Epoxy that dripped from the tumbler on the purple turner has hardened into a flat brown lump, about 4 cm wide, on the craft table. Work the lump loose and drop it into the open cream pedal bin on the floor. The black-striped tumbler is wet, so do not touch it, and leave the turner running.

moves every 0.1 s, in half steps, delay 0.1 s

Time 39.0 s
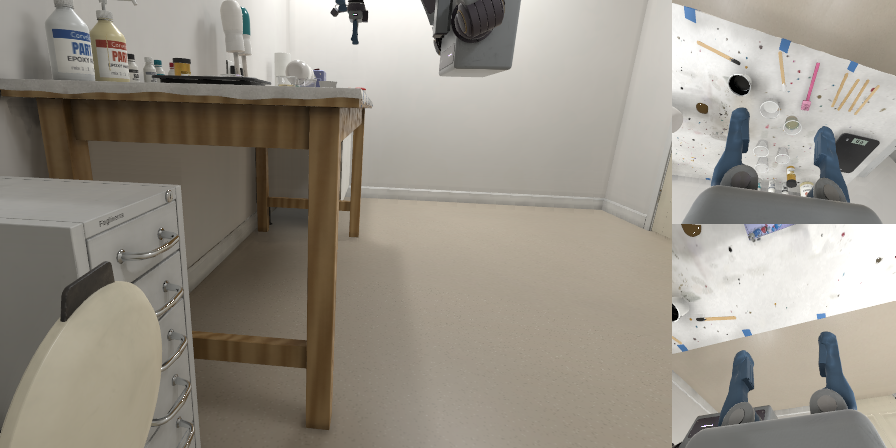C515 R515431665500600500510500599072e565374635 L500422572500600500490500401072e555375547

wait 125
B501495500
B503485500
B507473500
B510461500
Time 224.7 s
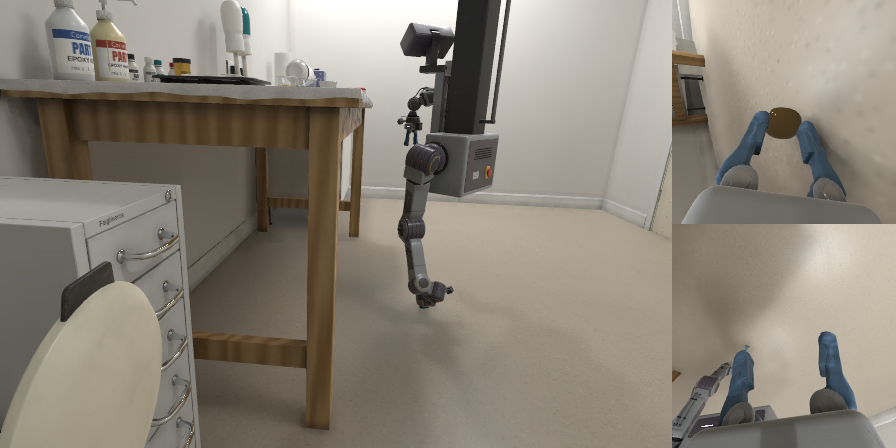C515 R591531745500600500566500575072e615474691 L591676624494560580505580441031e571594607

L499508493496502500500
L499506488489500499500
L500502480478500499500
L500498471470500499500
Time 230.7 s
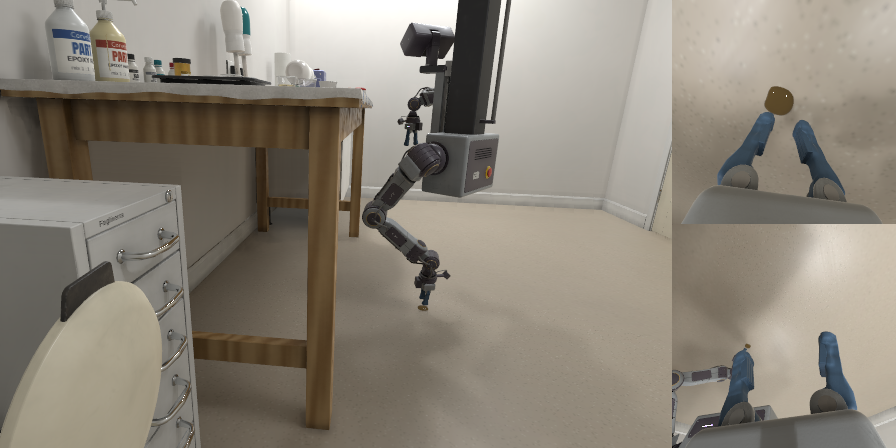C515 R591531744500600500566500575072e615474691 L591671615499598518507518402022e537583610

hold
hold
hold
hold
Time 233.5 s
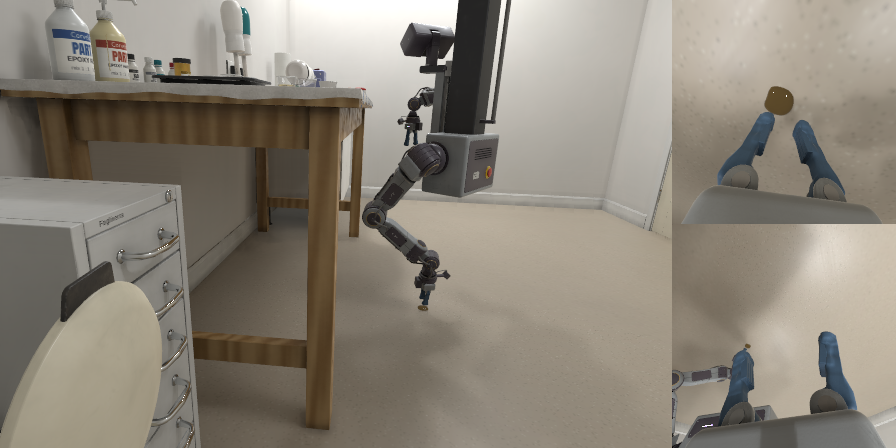C515 R591531744500600500566500575072e615474691 L591671615499598518507518402022e537583610

L505514509487508499500
L504518511483512499500
L506522511480514500500
L505522513479514502500
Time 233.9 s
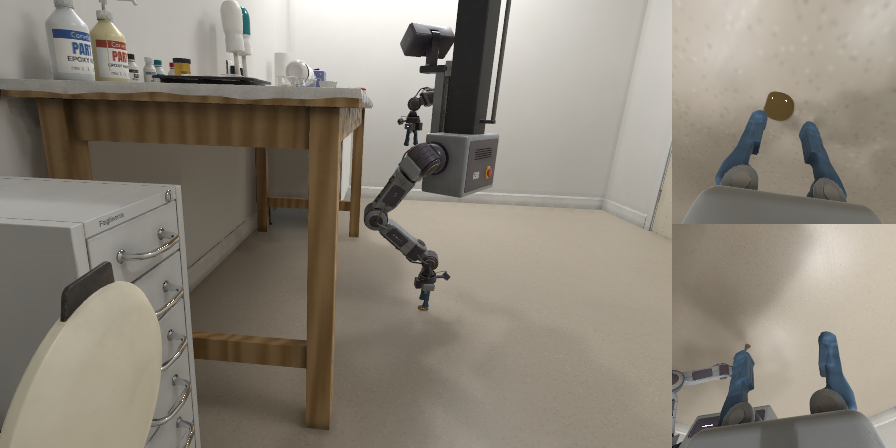C515 R591531744500600500566500575072e615474691 L591674616500599511502511401042e538584608

L506520511482512501500
L503514508485508500500
hold
L500502500496502500500
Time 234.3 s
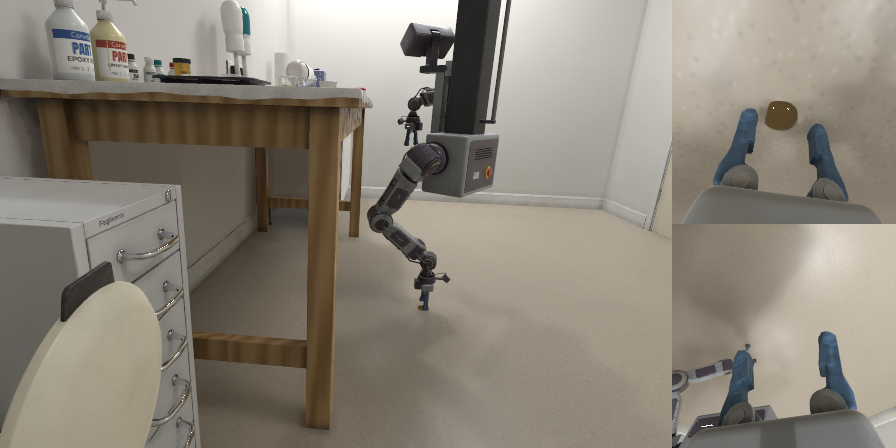C515 R591531744500600500566500575072e615474691 L592677618500600501495501400056e541586608

hold
hold
hold
hold
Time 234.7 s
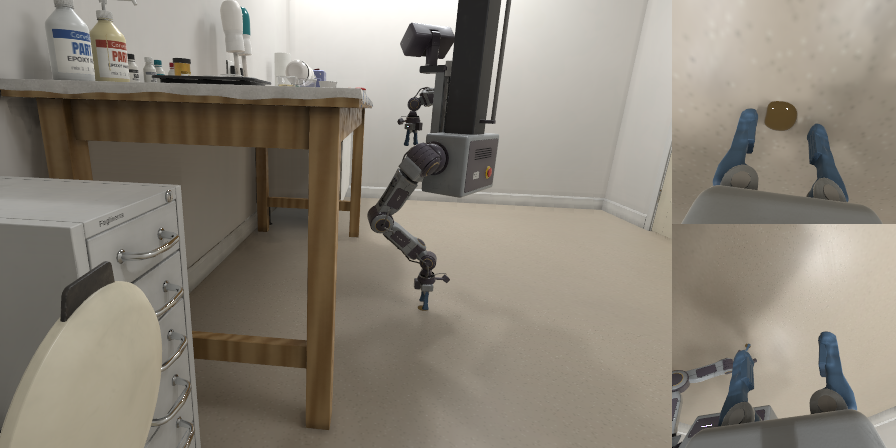C515 R591531744500600500566500575072e615474691 L592677618500600500495500400056e542586608

hold
hold
hold
hold
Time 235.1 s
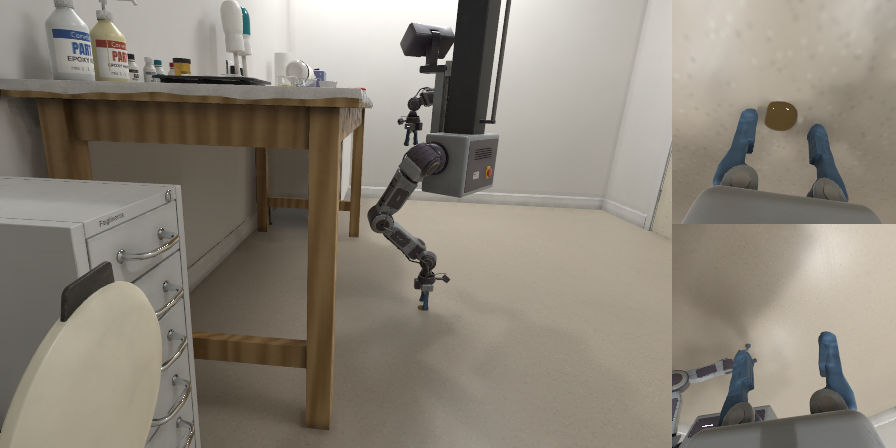C515 R591531744500600500566500575072e615474691 L592677618500600500495500400056e542586608

hold
hold
hold
hold
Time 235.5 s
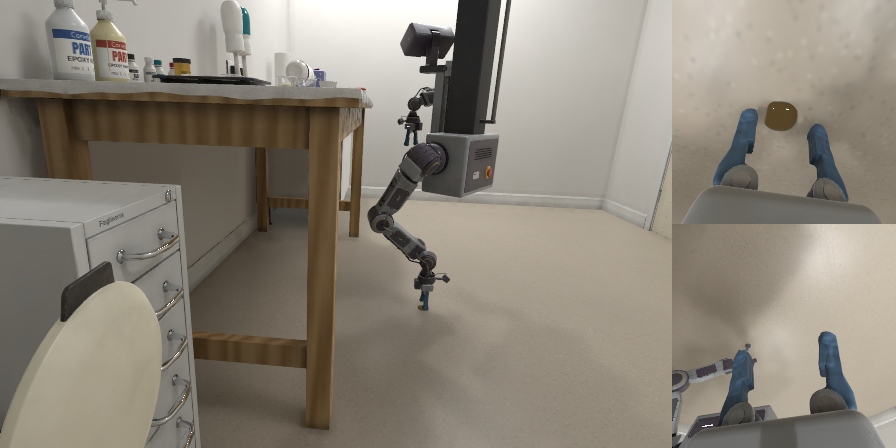C515 R591531744500600500566500575072e615474691 L592677618500600500495500400056e542586608

hold
hold
hold
hold
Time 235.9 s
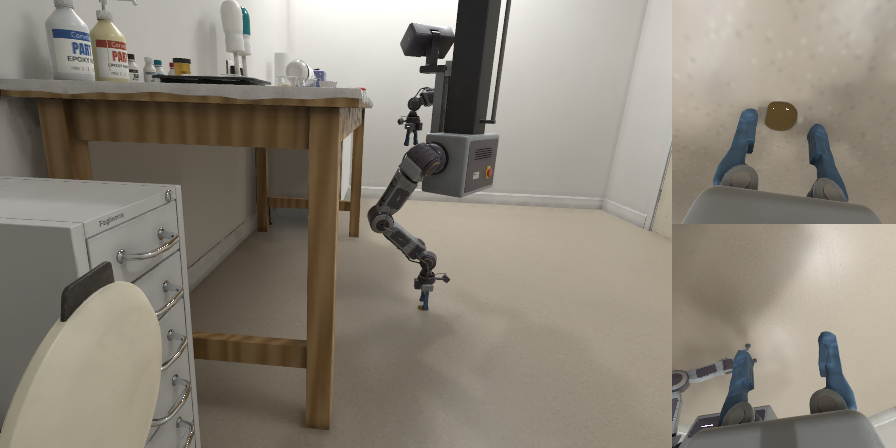C515 R591531744500600500566500575072e615474691 L592677618500600500495500400056e542586608

hold
hold
L500506500498500499486
L499510502
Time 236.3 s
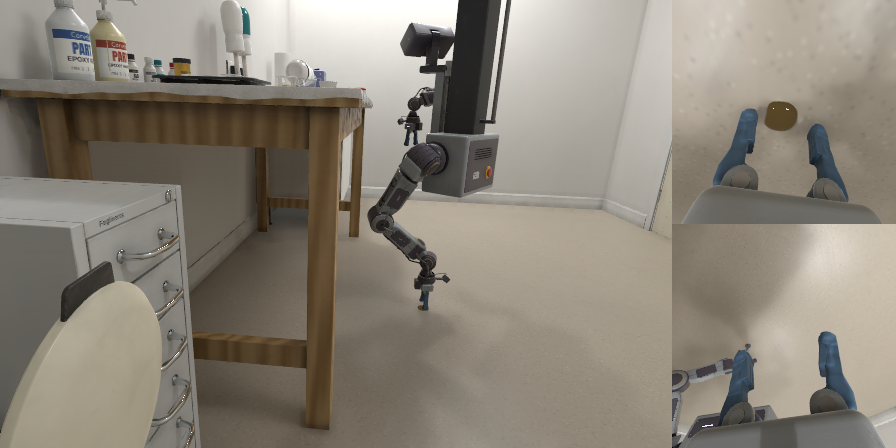C515 R591531744500600500566500575072e615474691 L592677618500600500495500400056e542586608

L499516502497500501500
L499518502497500501500
L500518500
L500516500498500499500
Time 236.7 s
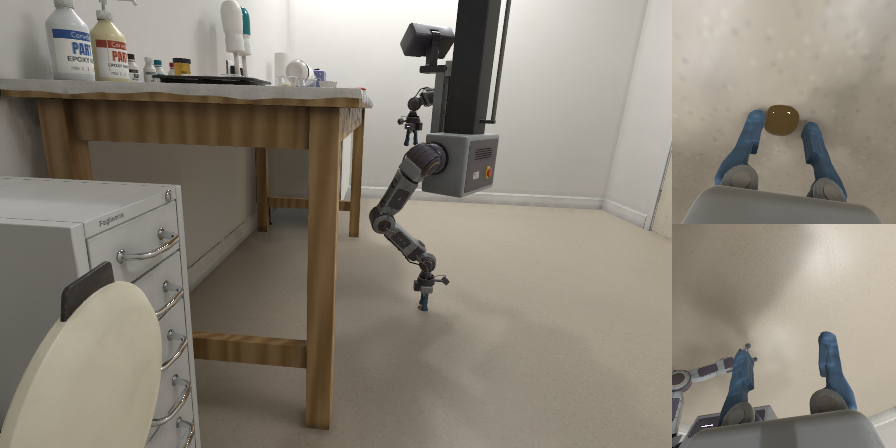C515 R591531744500600500566500575072e615474691 L592680619500600498495498400042e543587609

hold
hold
hold
hold
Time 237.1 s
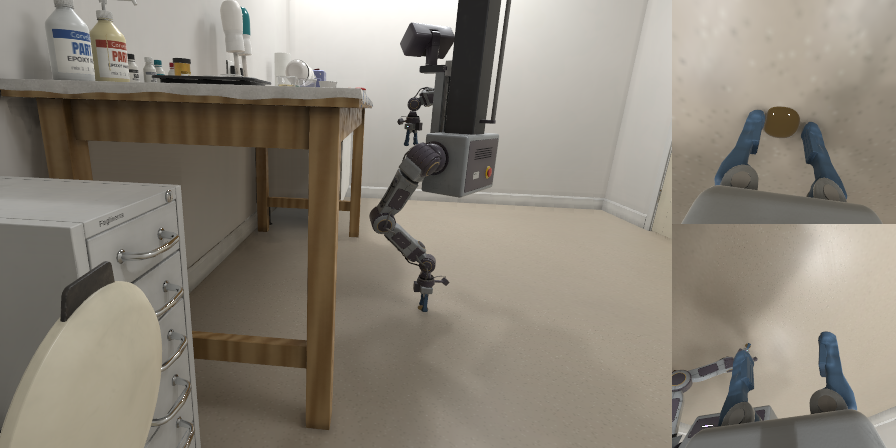C515 R591531744500600500566500575072e615474691 L592680619500600499495499400042e544587609

hold
L500510500497500501486
hold
hold
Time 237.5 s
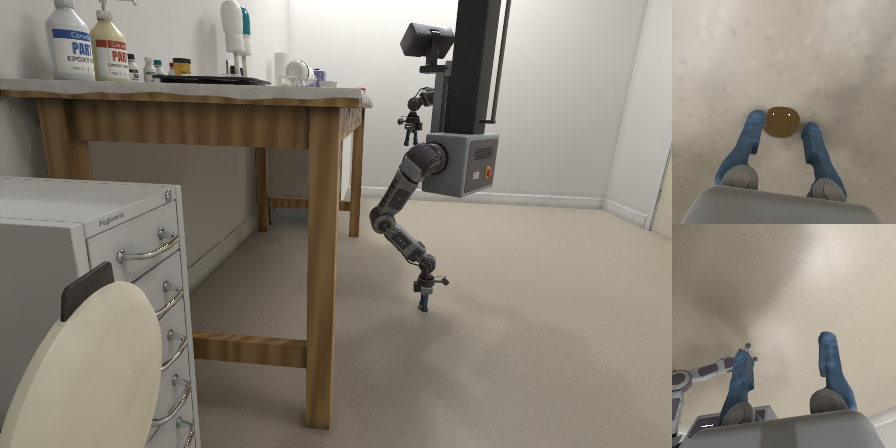C515 R591531744500600500566500575072e615474691 L592680619500600499495499400042e544587609

hold
hold
L501508489496500500492
hold
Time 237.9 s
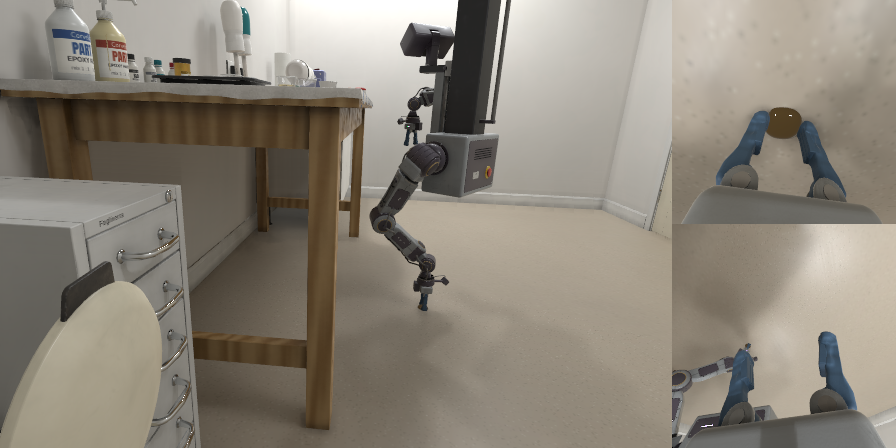C515 R591531745500600500566500575072e615474691 L592680620500600500495500400032e544587609

hold
hold
L499510488
hold
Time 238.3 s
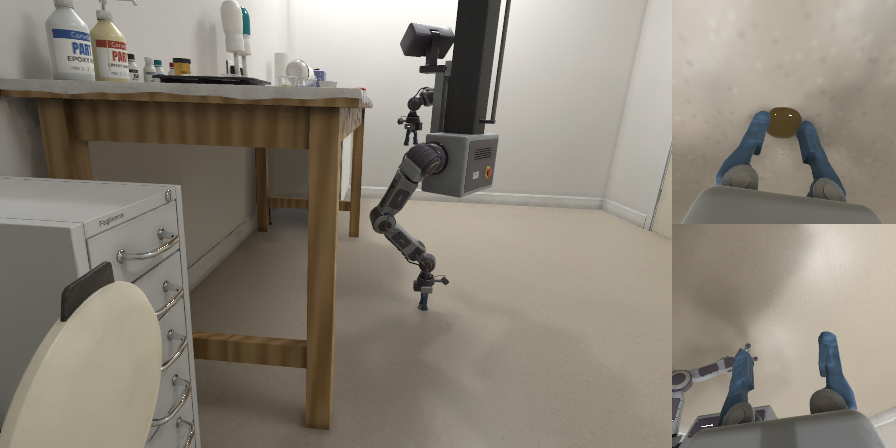C515 R591531745500600500566500575072e615474691 L592680620500600499495499400031e544587609

hold
L499510488497500501505
hold
L499510488502500501500
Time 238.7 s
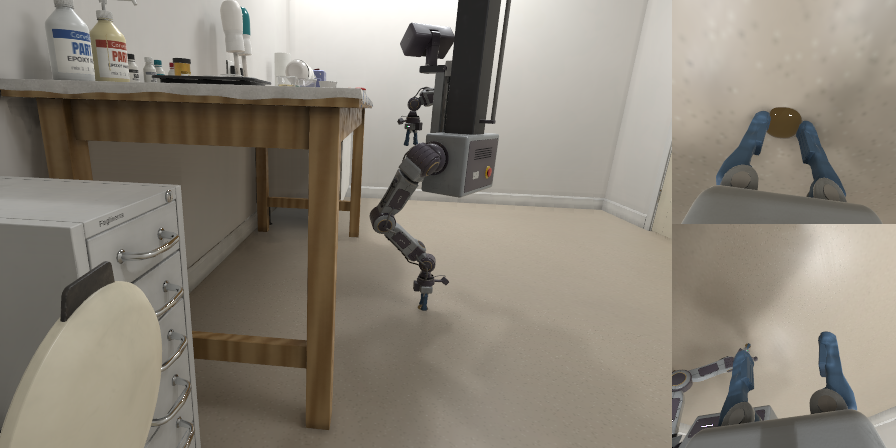C515 R591531745500600500566500575072e615474691 L592680620500600499495499400031e544587609

L499508488509500500500
L500506487521500498500
L500504487532500497500
L500502485538500498500
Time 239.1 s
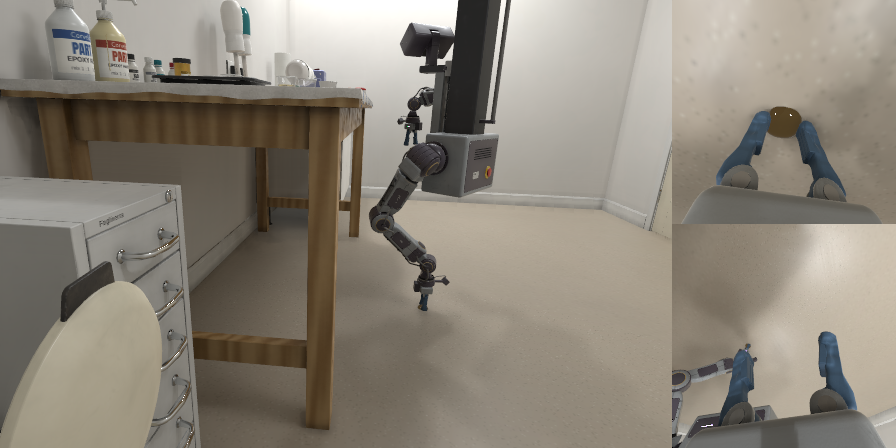C515 R591531745500600500566500575072e615474691 L592680620500600506495506400030e543587609

L500500485541500497490
L500500487543500498504
L500500487538500498500
hold
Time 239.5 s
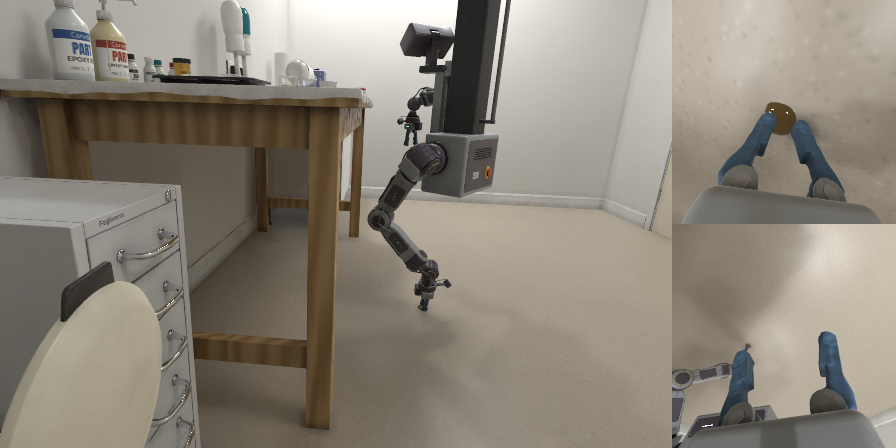C515 R591531744500600500566500575072e615474691 L592679618502595531495531405017e543586612

hold
hold
hold
L502500492
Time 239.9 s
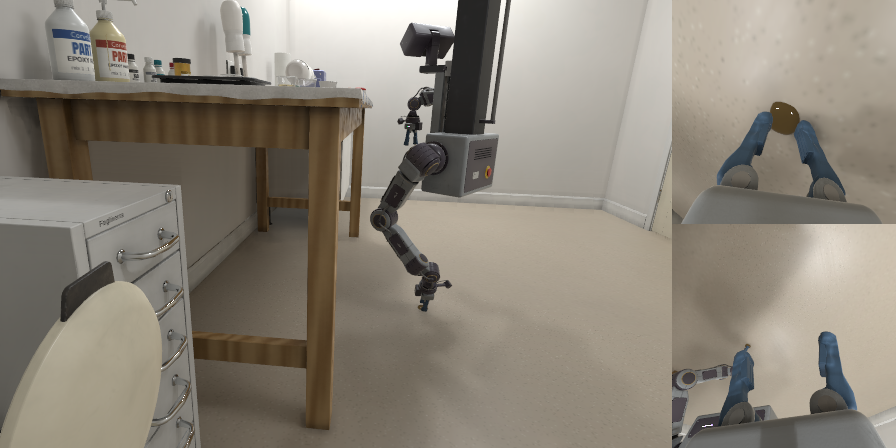C515 R591531745500600500566500575072e615474691 L592679619502592538495538408026e546587613

hold
hold
hold
hold
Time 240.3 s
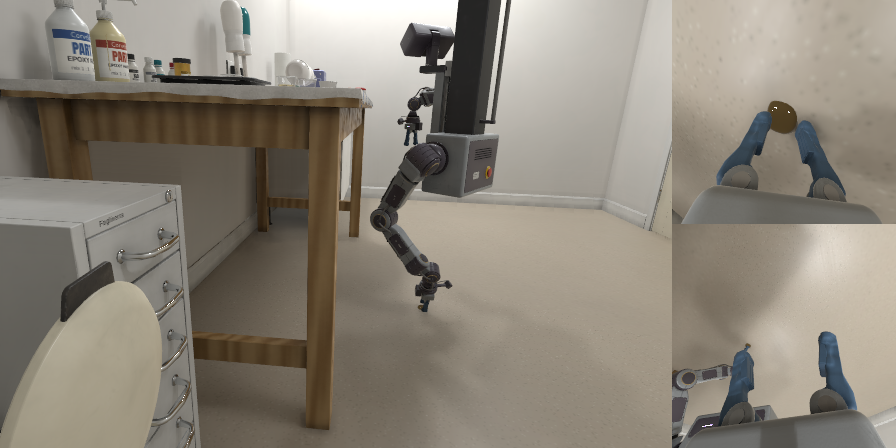C515 R591531744500600500566500575072e615474691 L592678618502593538495538407028e546587613

hold
hold
hold
hold
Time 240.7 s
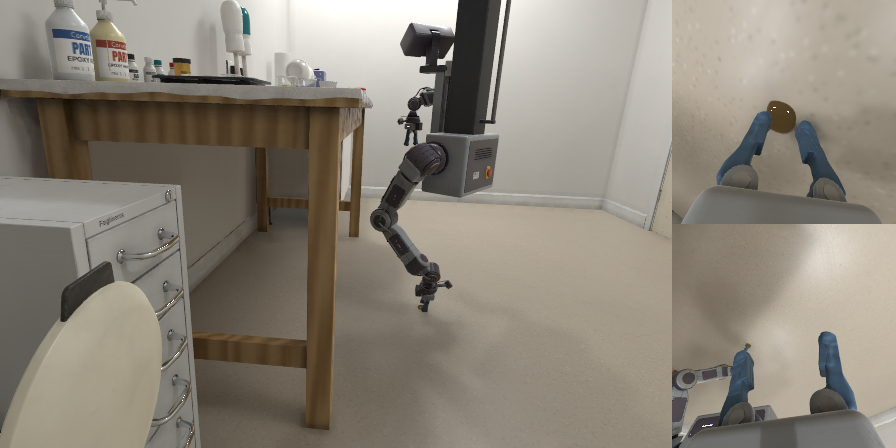C515 R591531744500600500566500575072e615474691 L592678617502593537495538407028e546587613

hold
hold
hold
hold
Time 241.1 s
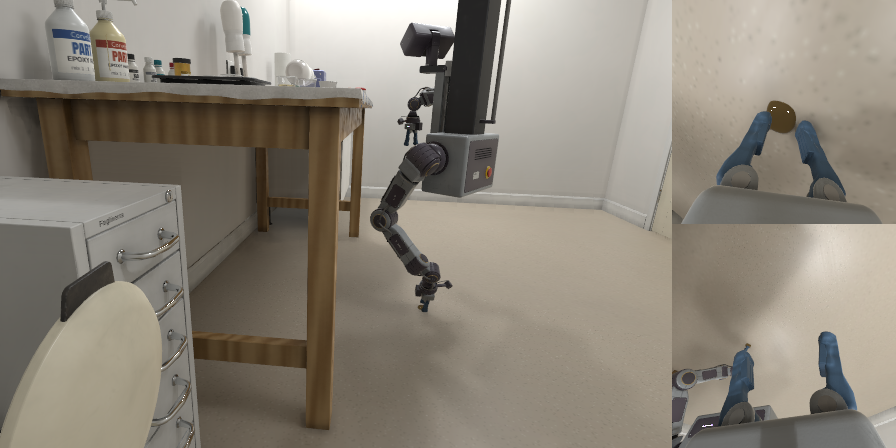C515 R591531744500600500566500575072e615474691 L592678617502593537495537407028e546587613

hold
hold
hold
hold
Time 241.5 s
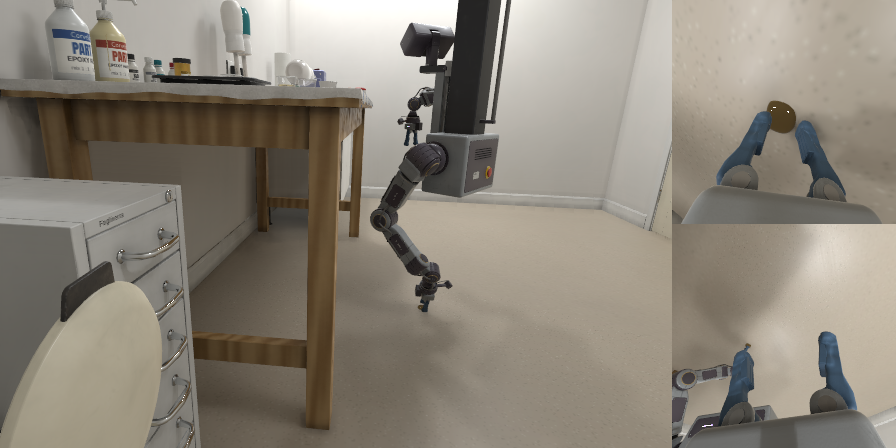C515 R591531744500600500566500575072e615474691 L592678617502593537495537407028e546587613

hold
hold
hold
hold
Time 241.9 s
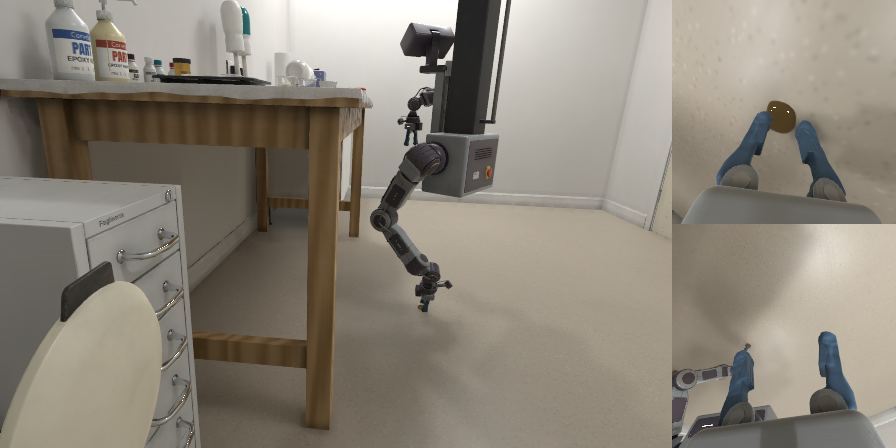C515 R591531744500600500566500575072e615474691 L592678617502593537495537407028e546587613

hold
hold
hold
hold
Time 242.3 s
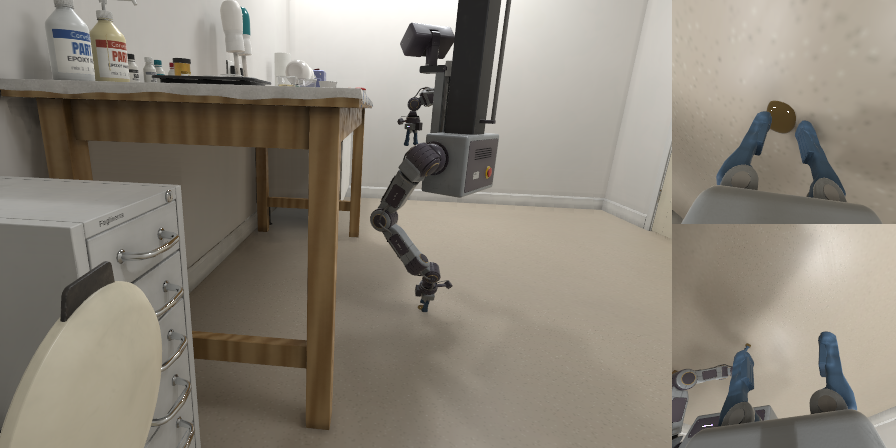C515 R591531744500600500566500575072e615474691 L592678617502593537495537407028e546587613

hold
hold
hold
hold
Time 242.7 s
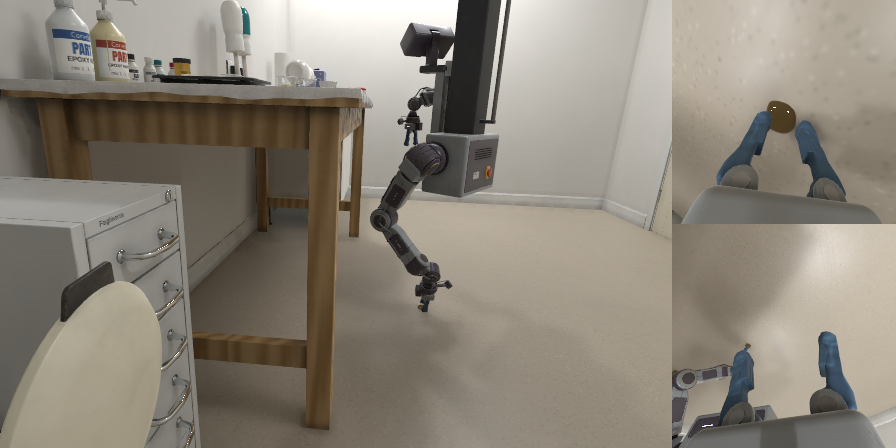C515 R591531744500600500566500575072e615474691 L592678617502593537495537407028e546587613

hold
hold
hold
hold
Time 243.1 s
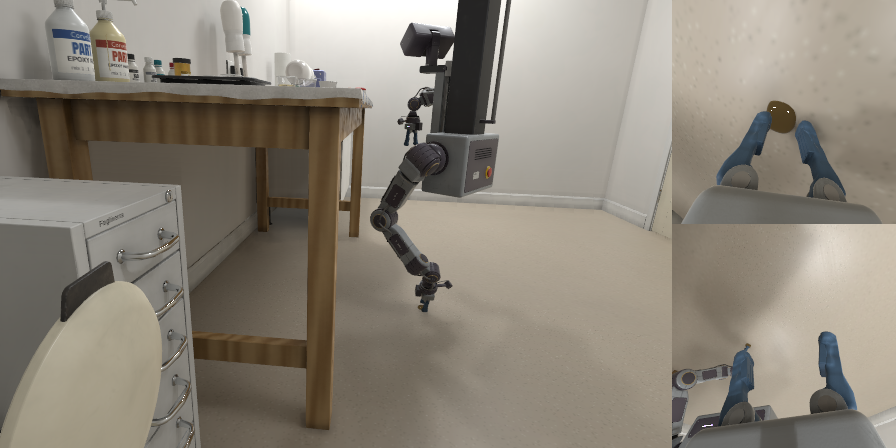C515 R591531744500600500566500575072e615474691 L592678617502593537495537407028e546587613

hold
hold
hold
hold
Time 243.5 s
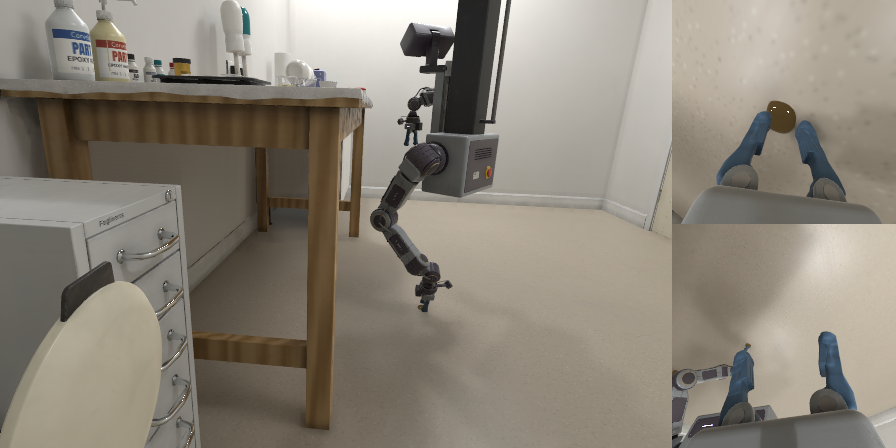C515 R591531744500600500566500575072e615474691 L592678617502593537495537407028e546587613

hold
hold
hold
hold
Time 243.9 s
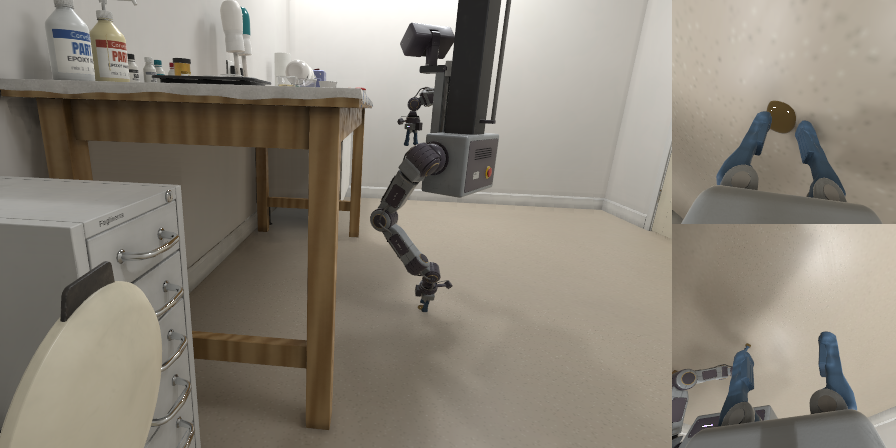C515 R591531744500600500566500575072e615474691 L592678617502593537495537407028e546587613

hold
hold
hold
hold
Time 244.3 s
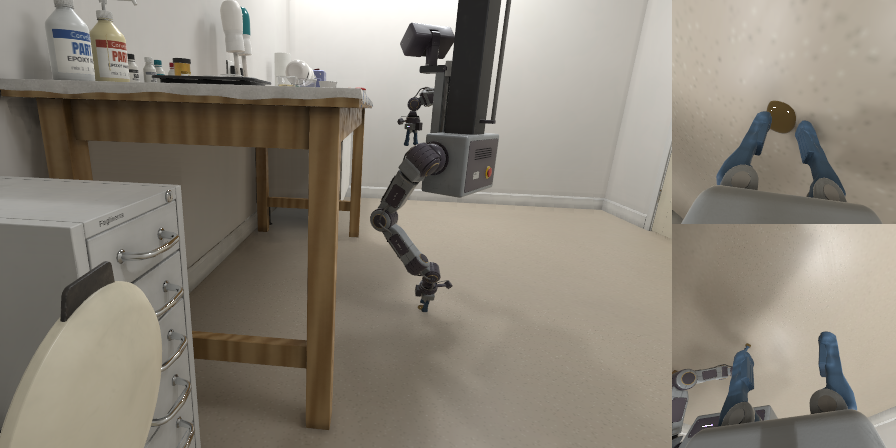C515 R591531744500600500566500575072e615474691 L592678617502593537495537407028e546587613

hold
hold
hold
hold
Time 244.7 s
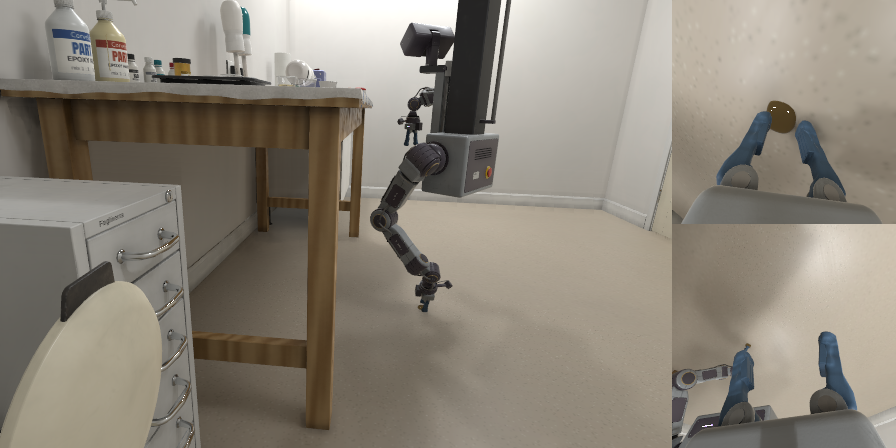C515 R591531744500600500566500575072e615474691 L592678617502593537495537407028e546587613

hold
hold
hold
hold
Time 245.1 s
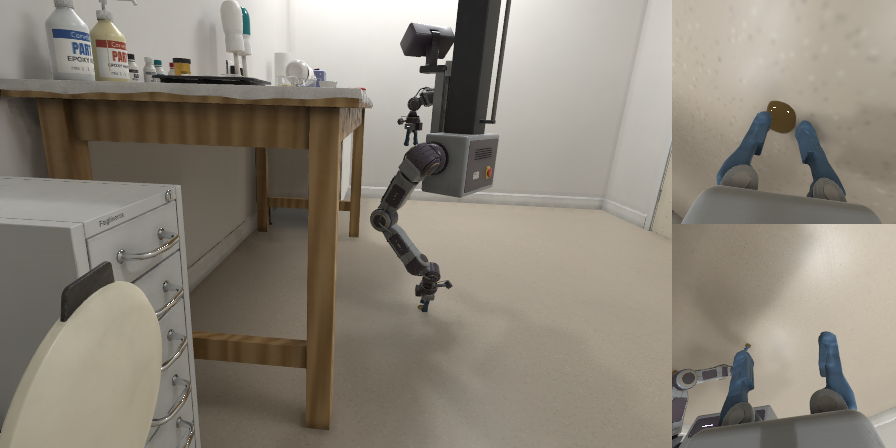C515 R591531744500600500566500575072e615474691 L592678617502593537495537407028e546587613

hold
hold
hold
hold
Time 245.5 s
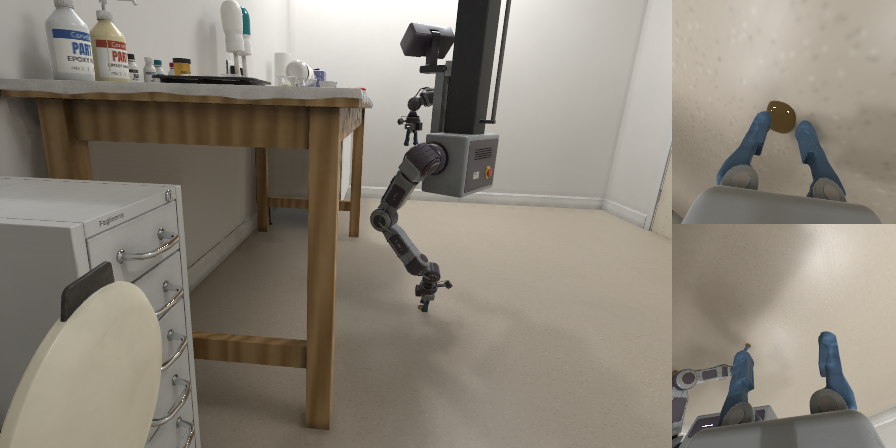C515 R591531744500600500566500575072e615474691 L592678617502593537495537407028e546587613

hold
hold
hold
hold
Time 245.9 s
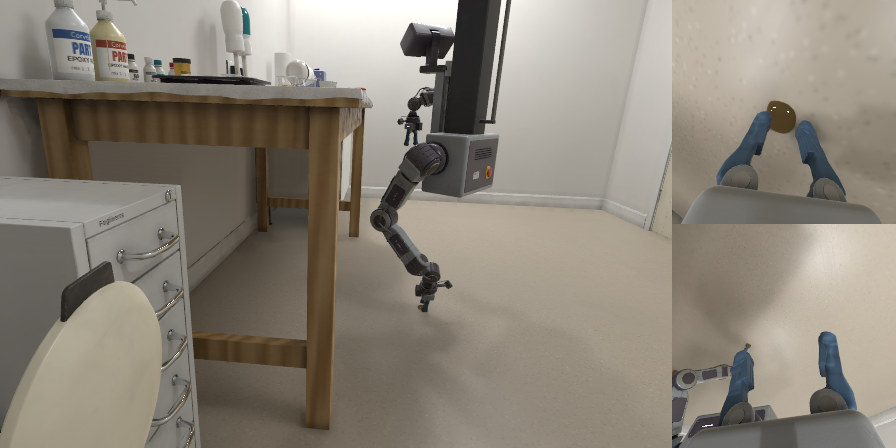C515 R591531744500600500566500575072e615474691 L592678617502593537495537407028e546587613

hold
R500510496498504499500 L500498500500500500528
R500524491496508498500 L500494500
R499550484493514497500e485506493 L500490500496500500500
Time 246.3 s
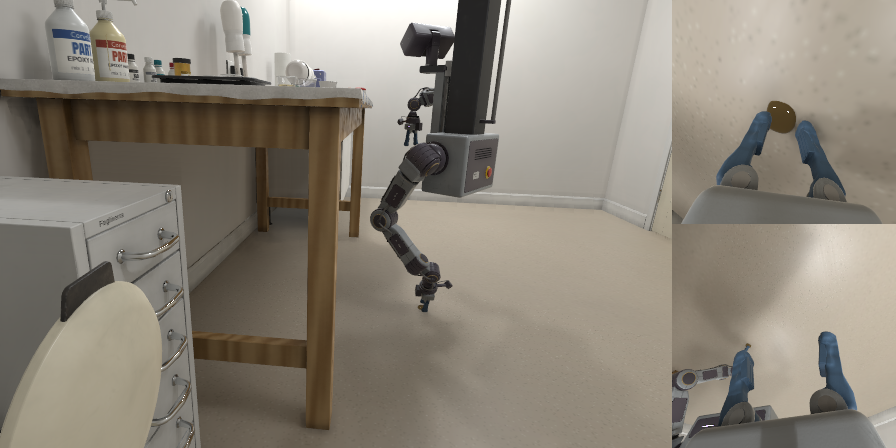C515 R591532744500600499567500575072e615474691 L592678618502593537495537407030e546587613

R497574474487522494500 L500486500491500500500
R495596467484528492500 L501486503482500501500
R494610460482534492500 L500488504473500501500
R495620458481536489500 L501490507466500502500
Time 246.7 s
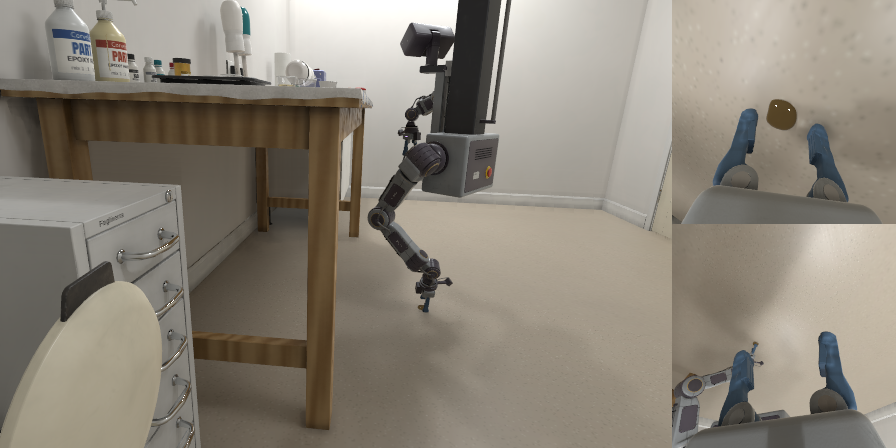C515 R591545740503600491576503565072e611476691 L592676618502595531495531405056e543586614

R494626455481538489500e477526527 L501492507462500502500
R495628454480538491500e491520544 L501494507462500500500
R495626454480538491500e496524556 L502496505467500500500
R494624455480538491500 L501496503473498501500
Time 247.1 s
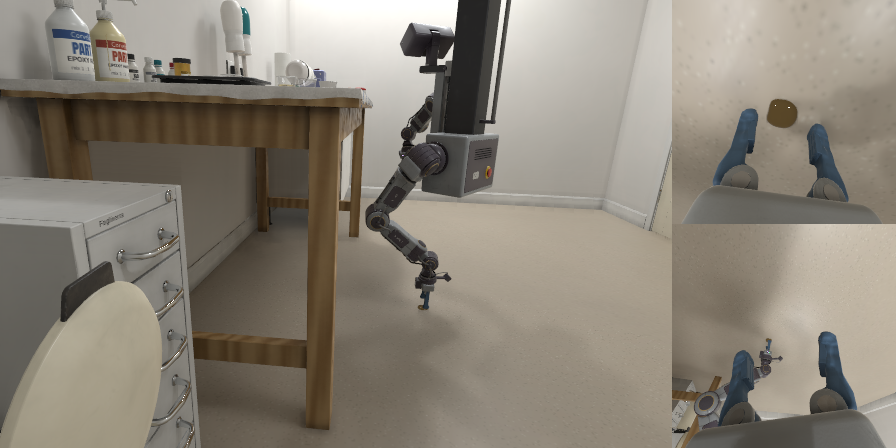C515 R589567732506597478589505546072e606481695 L593675619501599511494511401056e539585608

R494624455481538489500 L499498502482498501500
R492624455480538491500
R493624453480538491500 L498500499496500500500
R499622449481538493500
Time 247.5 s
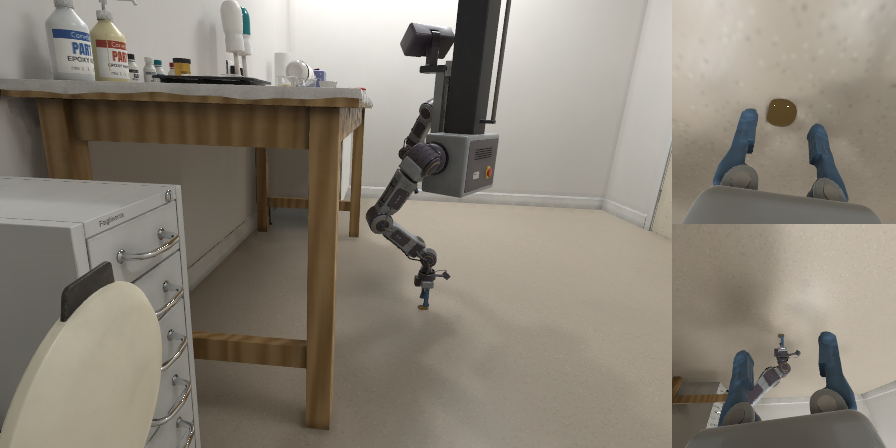C515 R589589724506593465597503524072e603489706 L592674619501600501495501400056e540586606

R508618444480538495490
R519610434480536500500
R529604428480536504500
R537598420480534506500
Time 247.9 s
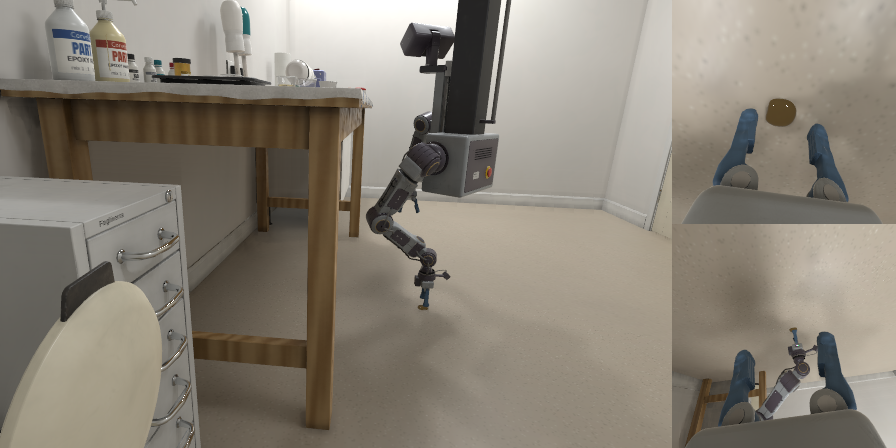C515 R590609714500588453600501502066e600504716 L593674619501600500495500400056e541586606

R540596417481534507500
R542594418481534507500
R542592418481534507500e518616537
R542592418481534507500e529626533
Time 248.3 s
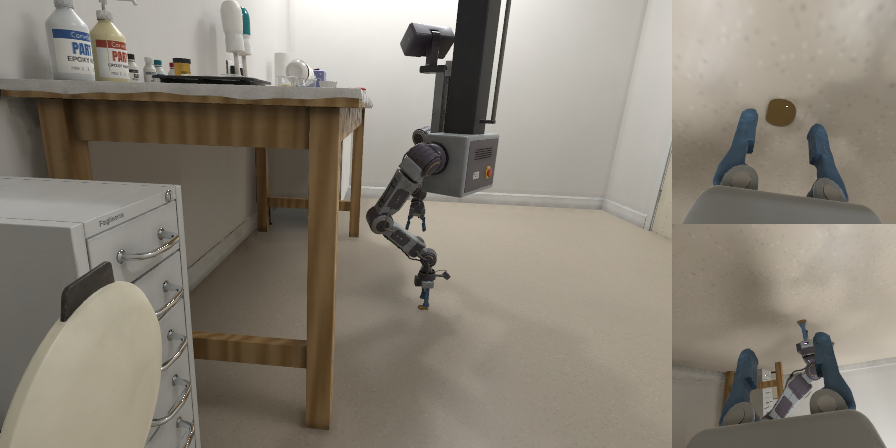C515 R597626700487582444598503481062e601519725 L593674619501600500495500400056e541586606

R542592418481534509500e539636525
R543594416481534509500e555642519
R545594417481534509500
R544594419481534507500
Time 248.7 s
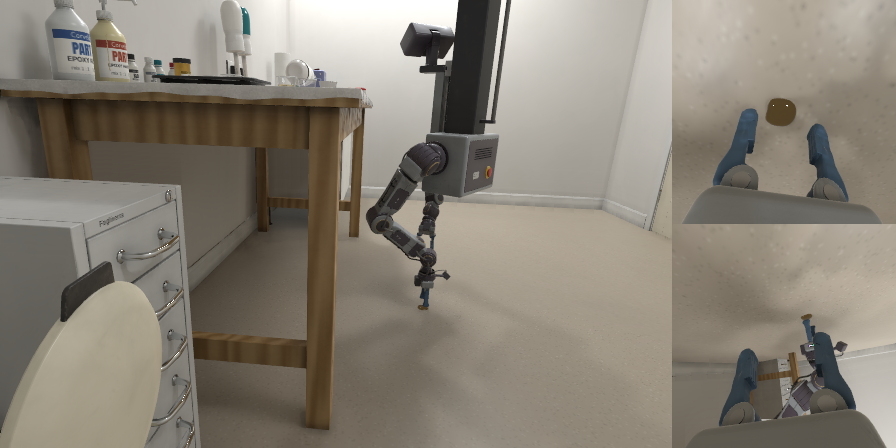C515 R604642685471573438592504462062e607542730 L592674619501600500495500400056e541586606

R542590423481532507500
R539582430482530505500
R536572437484526506500
R528556453489520504500
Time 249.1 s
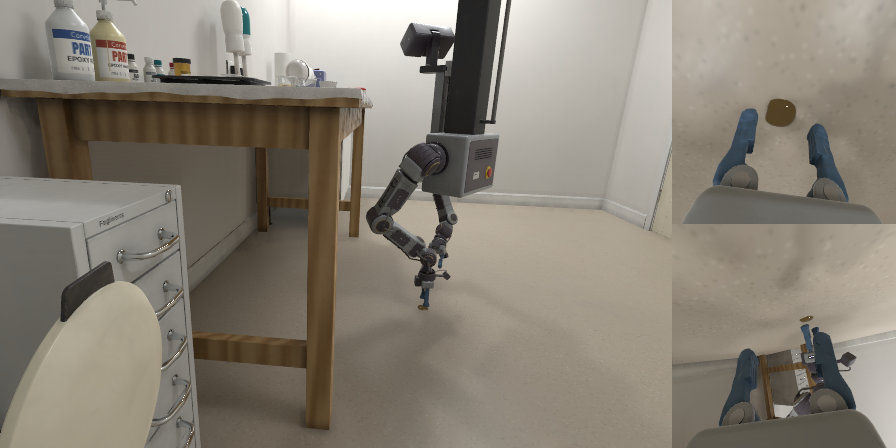C515 R611658672458565437583501445062e620566727 L593674619501600500495500400056e541587606

R519538469494514504500
R509520486
R502508496499504502500
hold
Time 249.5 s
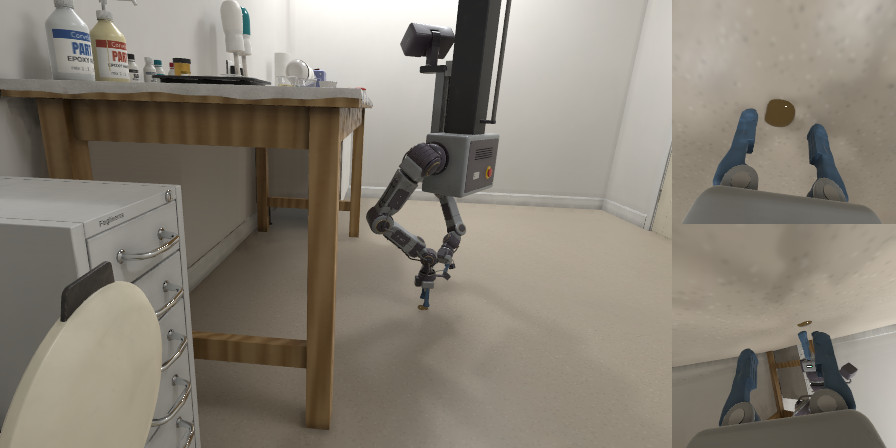C515 R614664666452562438579500439062e629577721 L593674619501600500495500400056e541587606

hold
hold
hold
hold
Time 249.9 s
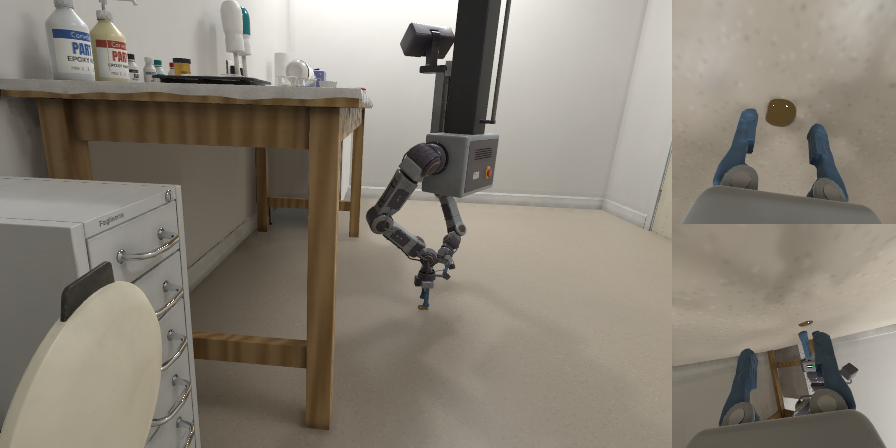C515 R614664666451561438579500438062e630578720 L593674619501600500495500400056e541587606

hold
hold
L499500502500502500500 B500500502
B500500504
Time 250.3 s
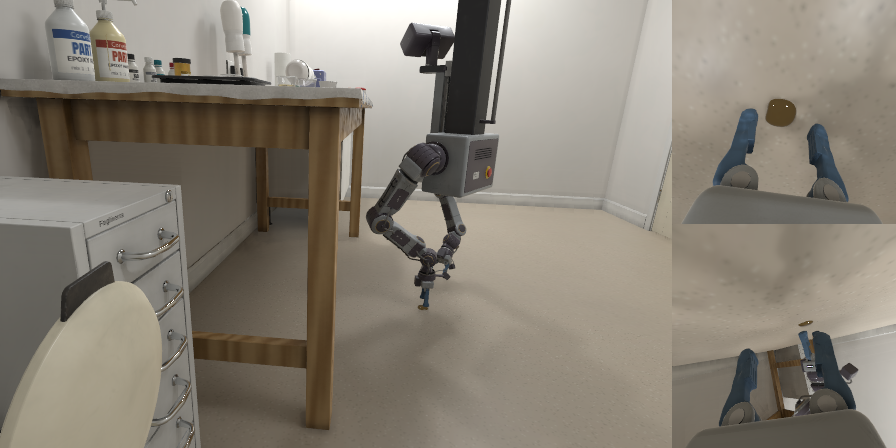C515 R614664666451561438579500438062e630578720 L593674619501600500495500400056e541587606

L498500504 B500501506
L500500504500502500500 B500501507
L497500505500504500500 B499501508
L499500506500506500500 B499501510
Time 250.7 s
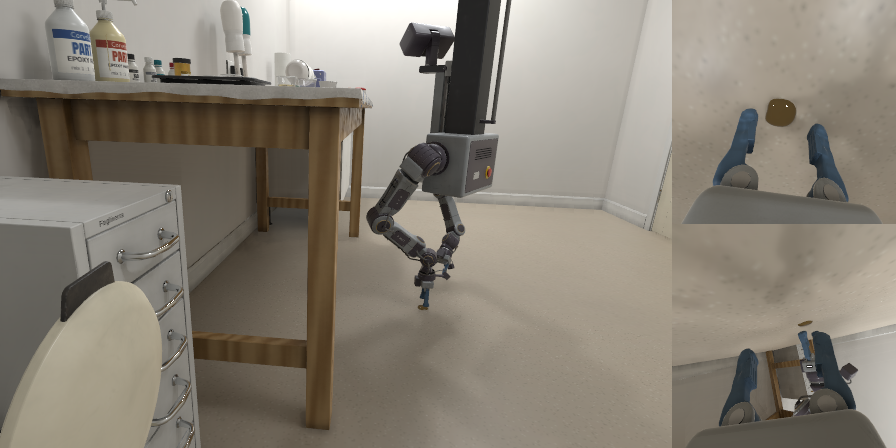C515 R613664666452561437580500440062e628578720 L592674619501600500495500400056e541586605

L500500509500506500500 B499501511
L500500509500506500500 B500501513
L498500510500506500500 B499501514
L497500512500508500500 B499502515
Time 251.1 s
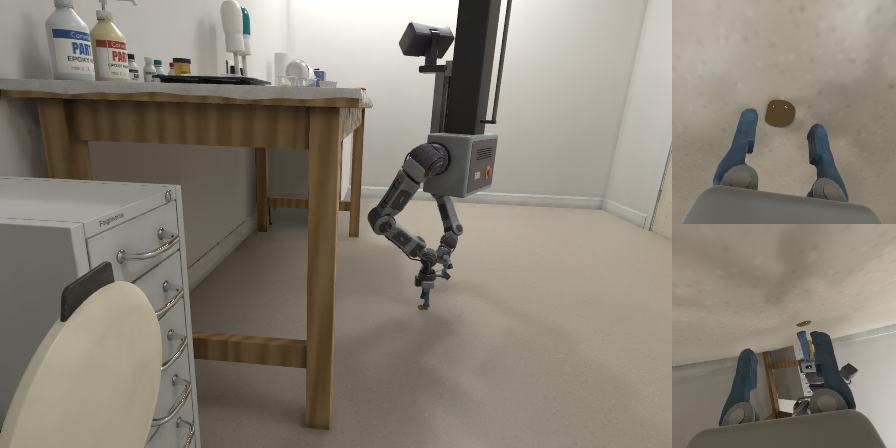C515 R612664665454561436582500442062e625578720 L593674619501600500495500400056e542586603

L498500510500508500500 B499502516
L499500511500508500500 B499502518
L497500512500508500500 B499502519
L498500514500510500500 B499502520
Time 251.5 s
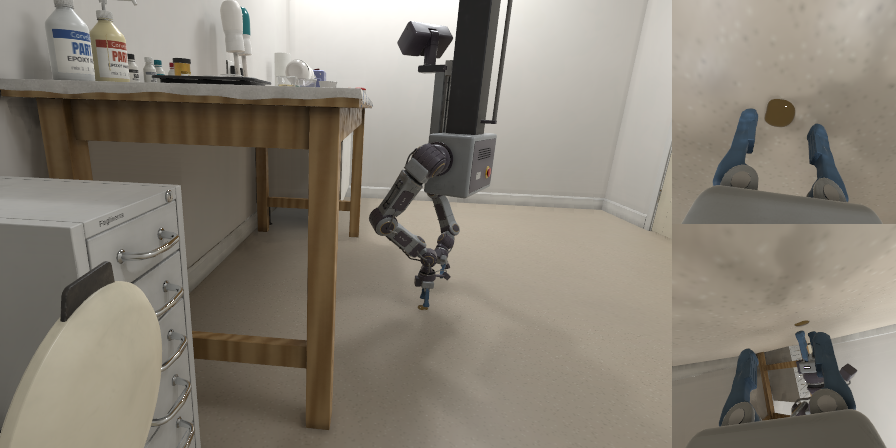C515 R610664664458561433584500446062e621578720 L593674619501600500495500400056e543586600

L498500514500510500500 B499502521
L498500514500510500500 B499502522
L498500514500510500500 B499502523
L498500514500510500500 B499503523
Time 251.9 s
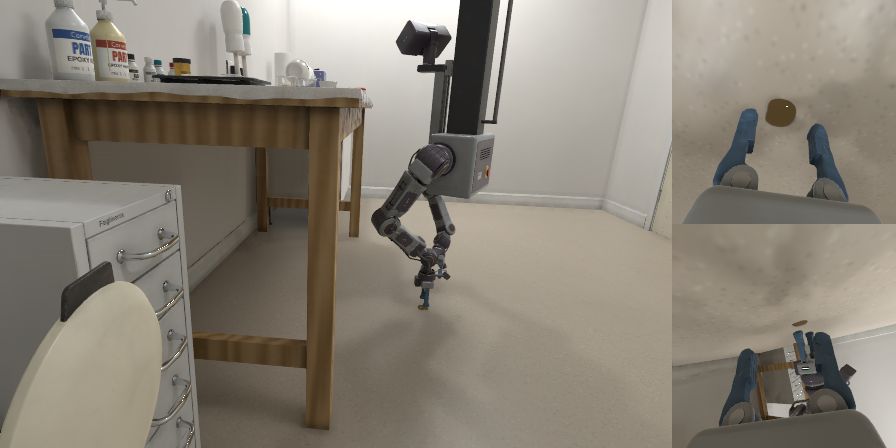C515 R608664663462561431587500452062e615578719 L593674619501600500496500400056e545586597

L499500517500512500500 B498503524
L497500516500512500500 B498503524
L497500516500512500500 B499502525
L499500517500512500500 B499502525
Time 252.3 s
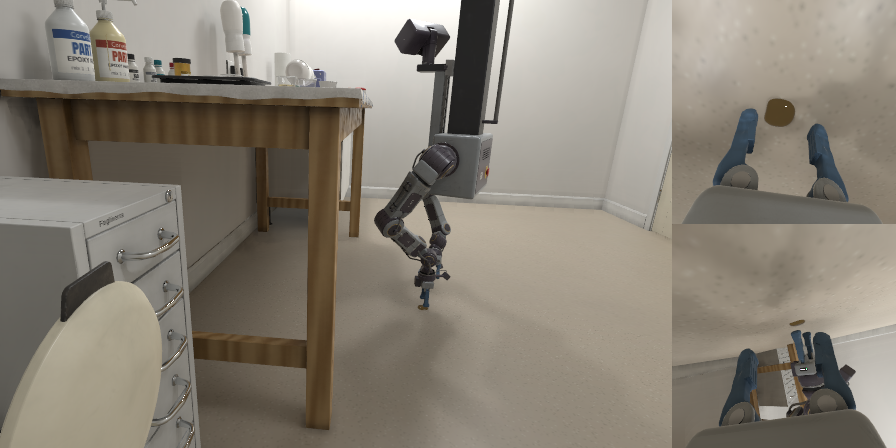C515 R605664661467561428591500458062e609578717 L593675619501600500496500400056e548586594

L498500519500512500500 B499502526
L498500519500512500500 B498503526
L499500517500512500500 B498503526
L500498515500512500500 B498503526
